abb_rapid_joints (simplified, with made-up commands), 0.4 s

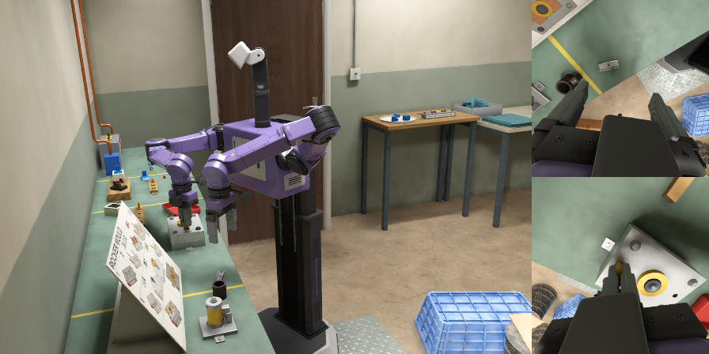R joints 88 18 93 99 -55 -113 99, 448 15 93, 0 0 -100, 33 -94 0, 7. L joints 152 47 26 116 -37 -79 -7, 461 269 142, 0 0 -100, -93 -37 0, 94. Torso joints 733. Base. Camera 1205 1410 755, -60 -74 -31, -77 64 -4
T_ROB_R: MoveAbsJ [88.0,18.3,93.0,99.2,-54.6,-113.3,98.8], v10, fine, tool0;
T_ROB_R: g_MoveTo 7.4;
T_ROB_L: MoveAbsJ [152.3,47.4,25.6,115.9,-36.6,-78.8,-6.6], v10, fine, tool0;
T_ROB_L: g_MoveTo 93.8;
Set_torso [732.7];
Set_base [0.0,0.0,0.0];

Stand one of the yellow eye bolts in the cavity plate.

T_ROB_R: MoveAbsJ [91.6,18.7,89.5,99.9,-54.4,-108.9,122.0], v40, fine, tool0;
T_ROB_R: g_MoveTo 36.4;
T_ROB_L: MoveAbsJ [152.5,47.4,25.6,116.0,-36.4,-79.0,-6.6], v10, fine, tool0;
T_ROB_L: g_MoveTo 94.0;
Set_torso [731.6];
Set_base [0.0,0.2,0.0];
